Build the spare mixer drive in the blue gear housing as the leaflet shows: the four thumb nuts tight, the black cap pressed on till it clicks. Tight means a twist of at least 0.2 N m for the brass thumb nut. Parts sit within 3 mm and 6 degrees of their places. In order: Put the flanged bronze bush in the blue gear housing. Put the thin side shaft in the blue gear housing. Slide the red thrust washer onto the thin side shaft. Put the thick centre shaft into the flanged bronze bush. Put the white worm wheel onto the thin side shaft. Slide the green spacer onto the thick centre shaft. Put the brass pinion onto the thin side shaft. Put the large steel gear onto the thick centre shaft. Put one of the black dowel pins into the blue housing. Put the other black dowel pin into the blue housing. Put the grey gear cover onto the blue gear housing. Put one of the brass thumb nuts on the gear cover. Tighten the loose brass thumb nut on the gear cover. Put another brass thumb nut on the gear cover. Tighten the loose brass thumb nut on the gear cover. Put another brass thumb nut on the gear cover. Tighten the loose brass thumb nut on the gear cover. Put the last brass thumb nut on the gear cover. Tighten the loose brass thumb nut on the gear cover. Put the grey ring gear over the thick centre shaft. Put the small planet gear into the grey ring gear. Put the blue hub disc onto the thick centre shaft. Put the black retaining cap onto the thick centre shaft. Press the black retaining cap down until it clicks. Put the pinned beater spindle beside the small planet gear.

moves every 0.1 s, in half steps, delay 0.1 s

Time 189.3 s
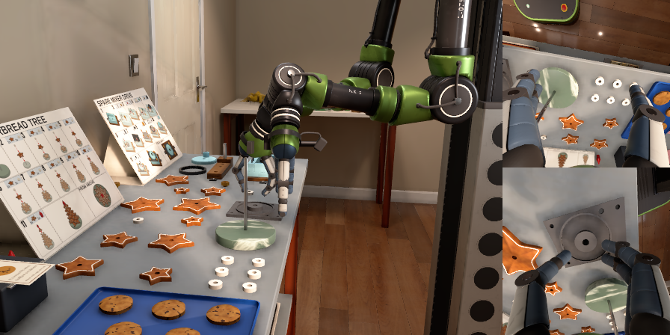C514 R502595575500600500593500463044t500469646i512530646m488530647e585526622 L517579504500600500492500400126t500575645i512426647m488426647e604529525

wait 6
R501508502
R501518504
R501532504
R500538503
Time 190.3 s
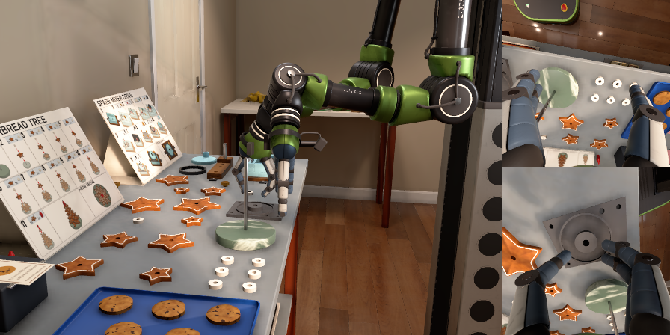C514 R502596575500600500593500463044t500469646i512530646m488530647e585526622 L517579504500600500492500400126t500575645i512426647m488426647e604529525

R501536502
R501528502
R503518500
R503510500
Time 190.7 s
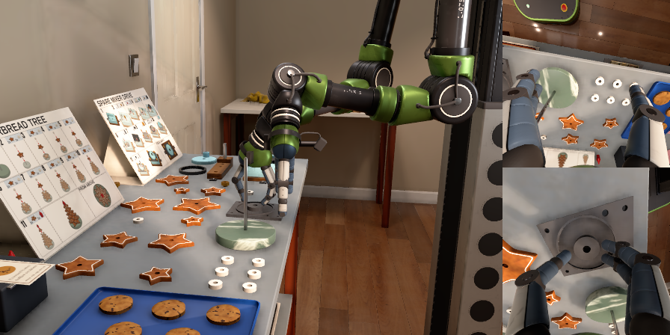C514 R502602575500600500593500463044t500469646i512530646m488530647e584526621 L517579504500600500492500400126t500575645i512426647m488426647e604529525

hold
hold
R501500502
hold
hold
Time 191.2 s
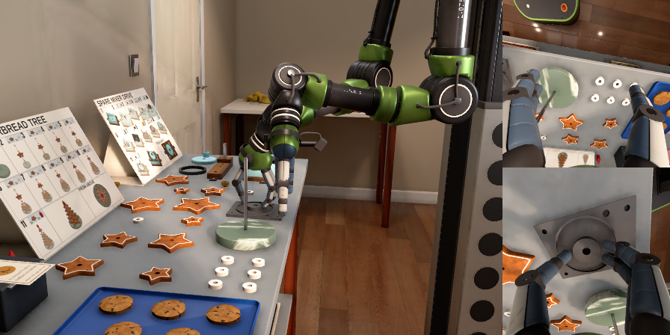C514 R502603575500600500593500463044t500469646i512530646m488530647e584526621 L517579504500600500492500400126t500575645i512426647m488426647e604529525

hold
Rt500505500i500496500m500496500
Rt500506500m500495500
Rt500506500i500495500m500495500
Rt500506500i500496500m500495500
Rt500506500i500496500m500495500
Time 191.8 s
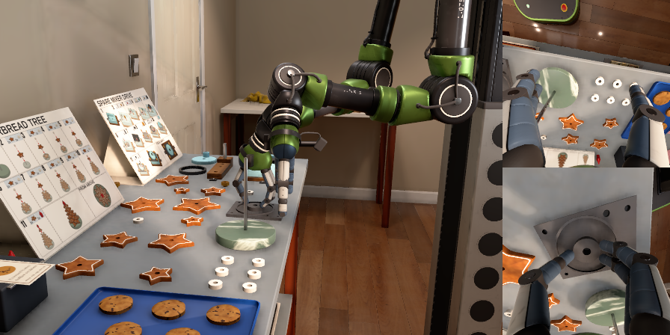C514 R502603575500600500593500463035t500474646i512527646m488526647e584526621 L517579504500600500492500400126t500575645i512426647m488426647e604529525

Rt500506500i500496500m500495500
Rt500506499i500496500m500495500
Rt500506500i500496501m500499500
Rt500506500i500496501
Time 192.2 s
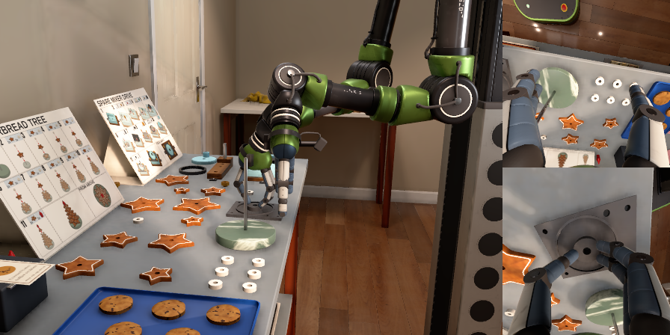C514 R502603575500600500593500463024t500481646i512522646m488522647e584526621 L517579504500600500492500400126t500575645i512426647m488426647e604529525

Rt500505498i500497499m500495498
Rt500513494i500490496m500488496
Rt500521489i500483493m500481493
Rt500524489i500482493m500480493
Rt500524489
R503498500
R503492500
R503486500
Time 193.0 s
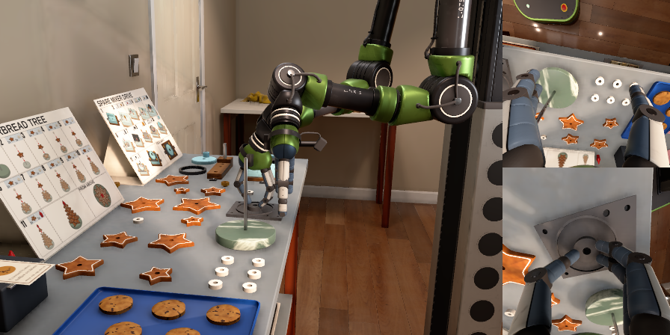C514 R502603575500600500593500463023t500481646i512522647m488522647e584526621 L517579504500600500492500400126t500575645i512426647m488426647e604529525

R501478502
R500472500
R501468502
R501462502
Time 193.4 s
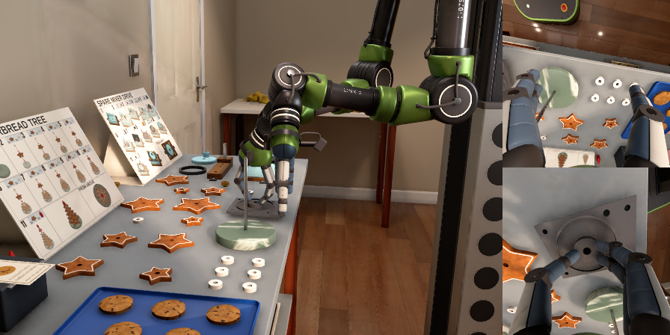C514 R502601575500600500593500463023t500481645i512522647m488522647e585526621 L517579504500600500492500400126t500575645i512426647m488426647e604529525

R501462502
R501464502
R501472502
R503480500
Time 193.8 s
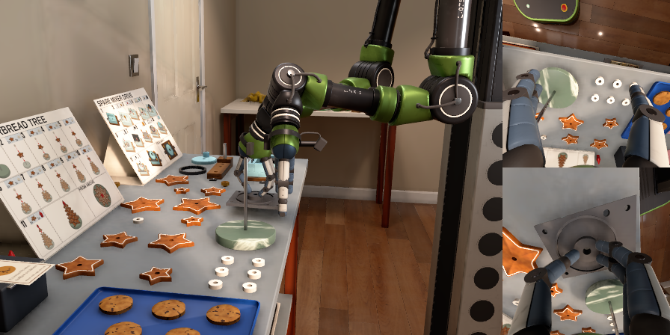C514 R502595575500600500593500463023t500481645i512522647m488522647e585526622 L517579504500600500492500400126t500575645i512426647m488426647e604529525

R503488500
R503492500
hold
hold
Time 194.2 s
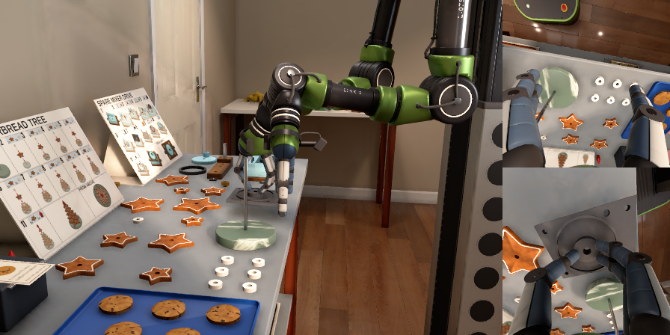C514 R502593575500600500593500463023t500481645i512522647m488522647e586526622 L517579504500600500492500400126t500575645i512426647m488426647e604529525

hold
R501484504500504500500
R501470507500510500500
R496450520500520500500
R492436536500530500500
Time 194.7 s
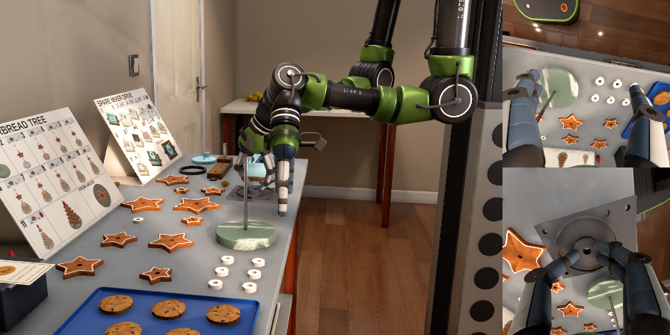C514 R502591576500600500592500460023t500481645i512522647m488522647e586526622 L517579504500600500492500400126t500575645i512426647m488426647e604529525

R485428561500544500500
R479426582500556500500
R473432603500568500500
R470440614500578500500
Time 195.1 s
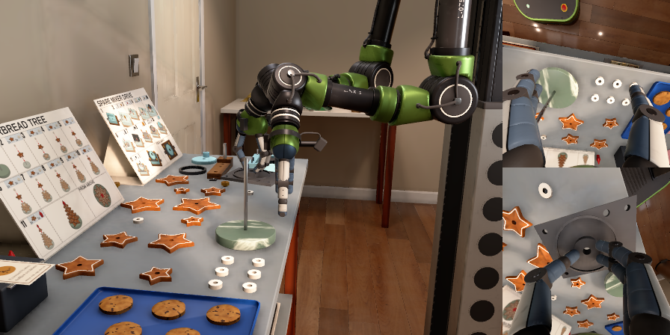C514 R499580585500600500579500439023t500481645i512522647m488522647e585526623 L517579504500600500492500400126t500575645i512426647m488426647e604529525

R468450621500584500500
R466458622500588500500
R466466625500588500500
R467472627500588500500
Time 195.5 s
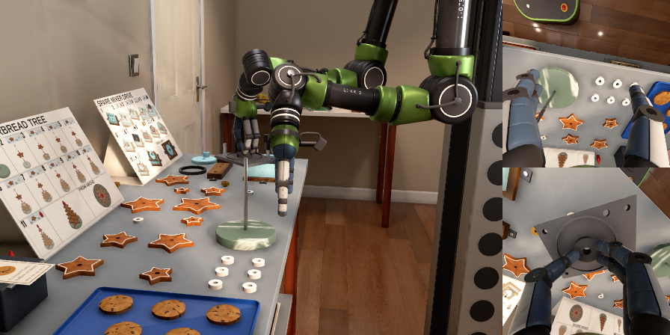C514 R493573604500600499544499410023t500481645i512522647m488522647e581526625 L517579504500600500492500400126t500575645i512426647m488426647e604529525

R466478631502586499500
R464482632502584499500
R464488629503574500500
R468496621501564502500
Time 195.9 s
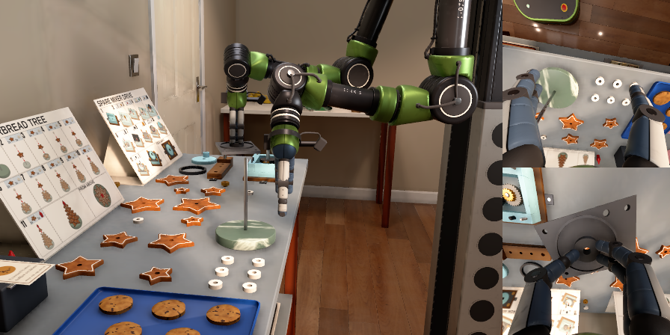C514 R487570625500600499497499400023t500481645i512522647m488522647e572524627 L517579504500600500492500400126t500575645i512426647m488426647e604529525

R475506602501550502500
R483514578500536500500
R491522548
R496522522500510500500
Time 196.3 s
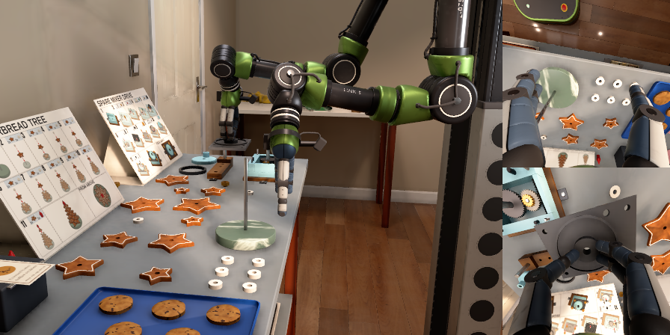C514 R483571641499600499470499405023t500481645i512522647m488522647e565521631 L517579504500600500492500400126t500575645i512426647m488426647e604529525

R499518508
R501510502
hold
hold
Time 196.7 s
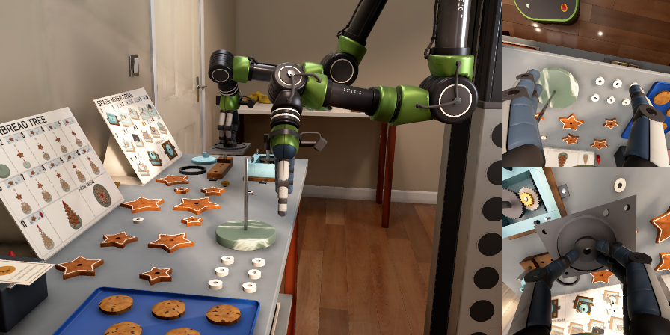C514 R482575643500600499467499405023t500481645i512522647m488522647e563520632 L517579504500600500492500400126t500575645i512426647m488426647e604529525

hold
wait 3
R510490505
R517486514
R532482528
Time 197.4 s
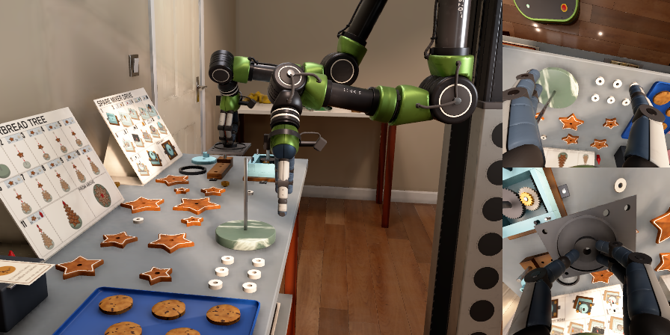C514 R483575643499600499468499405023t500481645i512522647m488522647e564521632 L517579504500600500492500400126t500575645i512426647m488426647e604529525

R548484543
R565486560
R580490573
R591492583
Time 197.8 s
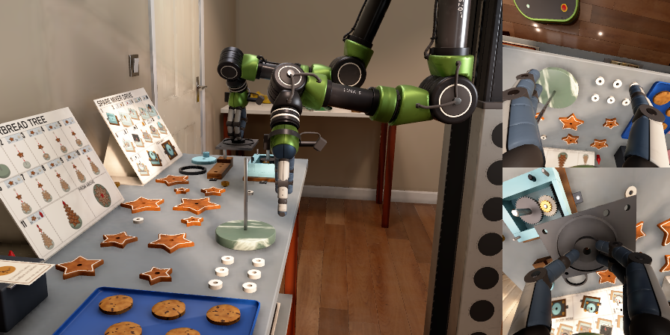C514 R490573650499600499468499405023t500481645i512522647m488522647e570523634 L517579504500600500492500400126t500575645i512426647m488426647e604529525

R596496586
R595502584
R587506578
R571512563
